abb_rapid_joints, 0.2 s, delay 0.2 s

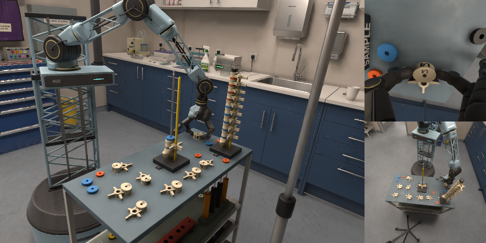R joints -39 59 15 86 -19 40 -154, 551 560 15, -3 -2 -100, -81 -59 3, 46, tips 0 -38 162, 30 120 161, 0 32 161, -30 120 161. Torso joints 570. Camera 1521 -140 557, -79 49 -36, 50 86 6
MoveAbsJ [-39.0,59.0,14.6,85.7,-19.5,39.8,-153.6], vmax, fine, tool0;
g_MoveTo 46.1;
Set_thumb [0.0,-37.6,162.3];
Set_index [30.3,119.9,160.9];
Set_middle [0.0,31.8,160.7];
Set_ring [-30.3,120.3,160.7];
Set_torso [569.7];

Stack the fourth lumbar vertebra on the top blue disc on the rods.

MoveAbsJ [-38.9,58.3,14.8,85.9,-19.4,40.3,-153.6], vmax, fine, tool0;
g_MoveTo 29.9;
Set_thumb [0.0,-31.6,156.3];
Set_index [30.3,107.3,169.3];
Set_middle [0.0,24.8,157.7];
Set_ring [-30.3,107.6,169.1];
